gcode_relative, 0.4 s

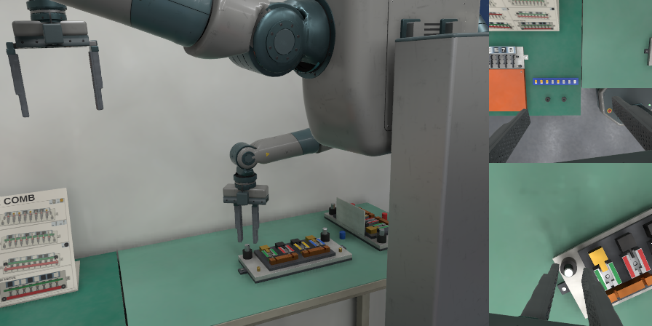R 501 67 83, 0 0 -100, -69 -72 -1, 36. L 401 529 534, 0 0 -100, 0 -100 0, 128. Base. Camera -500 593 608, 86 -45 -25, -48 -88 -5

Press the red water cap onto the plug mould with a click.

T1 G91 G1 X1.0 Y-85.7 Z38.5 A-0.2 B0.0 C0.0 S36.1
T2 G91 G1 X0.0 Y-0.4 Z0.2
